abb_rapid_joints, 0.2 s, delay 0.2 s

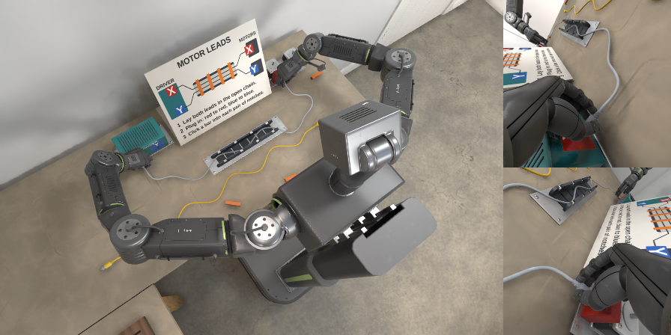R joints 78 59 -95 86 121 -56 -78, 520 -257 38, 10 0 -99, 4 100 0, 8, tips 13 26 104, 21 45 106, 6 49 105, -9 36 47, -18 35 43. L joints 88 63 -111 71 139 -63 -113, 522 368 36, 23 -2 -97, 14 99 1, 9, tips 13 -28 104, 20 -48 105, 5 -49 105, -9 -36 47, -18 -35 43. Torso joints 673. Base. Camera 12 350 1133, 25 -25 -94, -58 -81 6
T_ROB_R: MoveAbsJ [78.4,59.2,-94.8,86.0,120.8,-55.5,-77.7], vmax, fine, tool0;
T_ROB_R: g_MoveTo 8.4;
T_ROB_R: Set_thumb [12.8,26.3,104.1];
T_ROB_R: Set_index [20.6,45.4,105.8];
T_ROB_R: Set_middle [5.5,49.3,105.0];
T_ROB_R: Set_ring [-8.8,36.1,46.8];
T_ROB_R: Set_little [-18.2,34.9,42.9];
T_ROB_L: MoveAbsJ [88.4,62.9,-111.5,71.4,138.8,-63.1,-113.4], vmax, fine, tool0;
T_ROB_L: g_MoveTo 8.5;
T_ROB_L: Set_thumb [13.2,-27.6,104.4];
T_ROB_L: Set_index [19.9,-48.2,105.3];
T_ROB_L: Set_middle [5.5,-49.3,105.0];
T_ROB_L: Set_ring [-8.6,-35.8,47.3];
T_ROB_L: Set_little [-18.1,-34.6,43.1];
Set_torso [673.2];
Set_base [0.0,0.0,0.0];

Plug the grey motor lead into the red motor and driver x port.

T_ROB_R: MoveAbsJ [78.4,59.0,-94.7,85.6,120.9,-55.6,-77.8], vmax, fine, tool0;
T_ROB_R: g_MoveTo 0.0;
T_ROB_R: Set_thumb [14.9,36.9,100.6];
T_ROB_R: Set_index [18.6,38.5,102.9];
T_ROB_R: Set_middle [4.4,43.2,101.9];
T_ROB_R: Set_ring [-9.0,36.4,46.4];
T_ROB_R: Set_little [-17.9,34.9,43.0];
T_ROB_L: MoveAbsJ [88.3,62.5,-111.4,70.8,138.9,-63.1,-113.5], vmax, fine, tool0;
T_ROB_L: g_MoveTo 0.0;
T_ROB_L: Set_thumb [12.2,-37.6,101.4];
T_ROB_L: Set_index [18.9,-43.2,103.3];
T_ROB_L: Set_middle [4.5,-42.8,102.5];
T_ROB_L: Set_ring [-8.9,-35.3,46.9];
T_ROB_L: Set_little [-17.5,-33.8,43.6];
